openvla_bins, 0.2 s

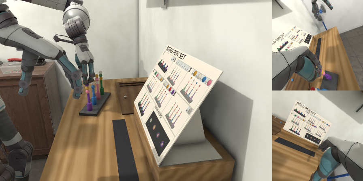R -225 -2 536, 0 93 36, 100 0 -1, 119, tips 21 -14 152, 30 130 154, 6 130 155. L -236 -52 968, 1 92 38, -59 -30 75, 1, tips 22 -47 152, 34 -69 154, 9 -68 154. Base. Camera 482, -1 -93 -37

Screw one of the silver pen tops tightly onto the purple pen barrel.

128 128 128 128 128 128 255 128 128 128 128 128 128 128 128 128 129 128 128 128 169 144 0 128 128 128 128 128 128 128 128 128 128 128 128
